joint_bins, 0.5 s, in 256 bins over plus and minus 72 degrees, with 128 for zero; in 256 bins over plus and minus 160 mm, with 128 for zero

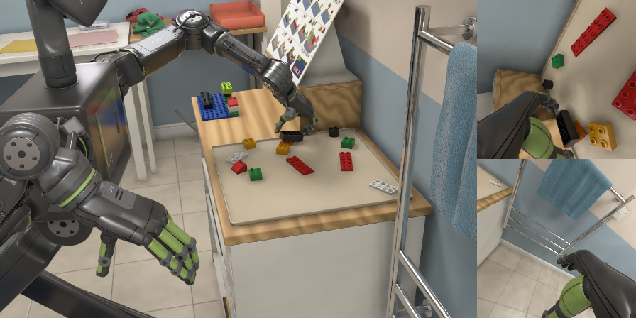R joints 117 115 -68 129 -79 97 -164, 241 -441 242, 0 0 -100, 100 0 0, 96, tips 15 -12 123, 21 106 124, 4 106 125, -13 107 122, -28 104 102. L joints 108 51 -123 97 62 -78 56, 515 382 49, -28 41 -87, -95 -26 17, 78, tips 15 0 124, 24 -93 125, 7 -93 126, -10 -41 66, -21 -39 60. Torso joints 303. Base. Camera 391 -976 679, -3 88 -47, 100 0 -6

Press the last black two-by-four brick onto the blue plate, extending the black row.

128 128 128 128 128 128 128 255 128 128 128 128 128 128 128 128 128 128 128 128 128 128 128 127 128 123 128 126 132 131 208 128 128 128 128 128 128 128 128 128 128 128 128 128 128 128 127 128 128 128
